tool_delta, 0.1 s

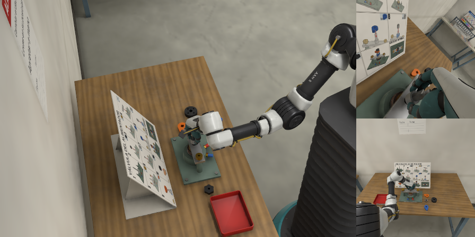R -14 1441 1181, 0 100 0, -44 0 90, 18, tips 15 31 124, 24 65 125, 6 64 124, -10 40 62, -21 39 57. Base. Camera 1562, -4 74 67, 100 5 0

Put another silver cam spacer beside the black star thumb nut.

R500501466500500500485t502519494i498489497m500491497r500500497l501500498 B500500500
